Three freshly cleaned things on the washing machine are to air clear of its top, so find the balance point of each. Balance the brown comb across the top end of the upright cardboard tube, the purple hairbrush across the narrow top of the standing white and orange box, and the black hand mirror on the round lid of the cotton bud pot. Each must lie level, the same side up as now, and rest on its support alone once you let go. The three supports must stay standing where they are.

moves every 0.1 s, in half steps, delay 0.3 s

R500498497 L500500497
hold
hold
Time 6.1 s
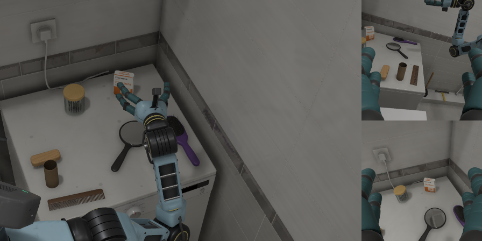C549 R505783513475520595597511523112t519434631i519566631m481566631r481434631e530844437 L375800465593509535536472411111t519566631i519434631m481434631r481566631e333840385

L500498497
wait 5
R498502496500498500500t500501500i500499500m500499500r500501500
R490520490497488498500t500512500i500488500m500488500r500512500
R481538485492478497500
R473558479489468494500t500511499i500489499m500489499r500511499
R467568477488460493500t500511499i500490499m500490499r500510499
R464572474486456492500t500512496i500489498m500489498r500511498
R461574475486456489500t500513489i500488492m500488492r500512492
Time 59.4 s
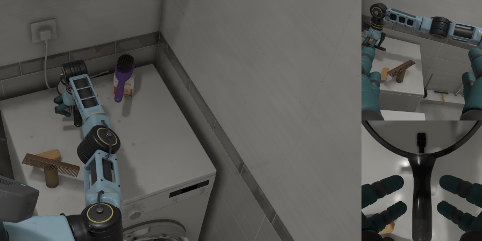C549 R451861557497599514597500524037t519473611i519527611m481527611r481473611e478804477 L375795465593509535536472411111t519566631i519434631m481434631r481566631e333835385

R515442448534500509500t500491506i500509505m500509505r500491505e622538474
R516446441538500510500
R515448438540500511500
R514454437535500510500
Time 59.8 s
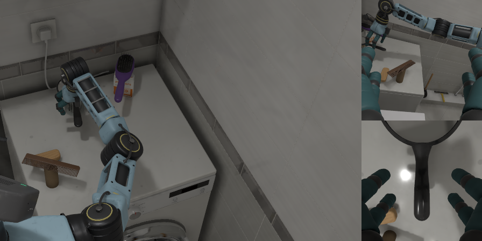C549 R452850553495597525597499523076t519453630i519545629m481545629r481455629e494808476 L375795465593509535536472411111t519566631i519434631m481434631r481566631e333835385

R510458442528498509500
R507470455518498506500
R505482474
hold
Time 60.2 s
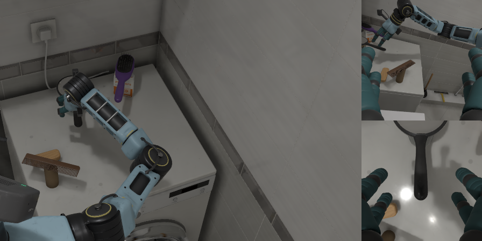C549 R454842545490589545597499523084t519450632i519550631m481550631r481450631e514812470 L375795465593509535536472411111t519566631i519434631m481434631r481566631e333835385

hold
hold
hold
R500498497
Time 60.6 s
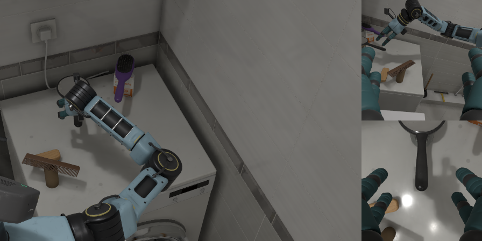C549 R455838540487585551597500524084t519450632i519550631m481550631r481450631e521811467 L375795465593509535536472411111t519566631i519434631m481434631r481566631e333835385

hold
hold
hold
hold
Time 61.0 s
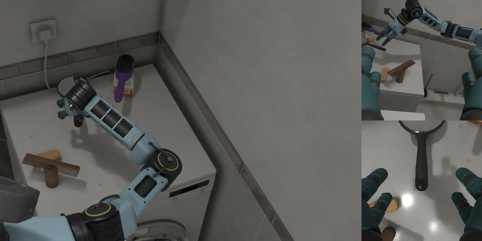C549 R455838540487585551597500524084t519450632i519550631m481550631r481450631e521811467 L375795465593509535536472411111t519566631i519434631m481434631r481566631e333835385

hold
hold
hold
hold
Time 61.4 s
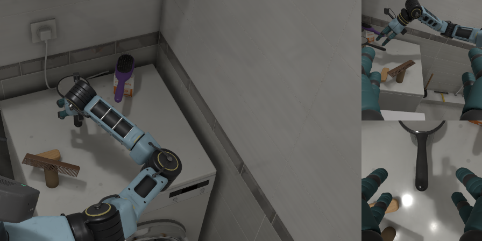C549 R455838540487585551597500524084t519450632i519550631m481550631r481450631e521811467 L375795465593509535536472411111t519566631i519434631m481434631r481566631e333835385

done
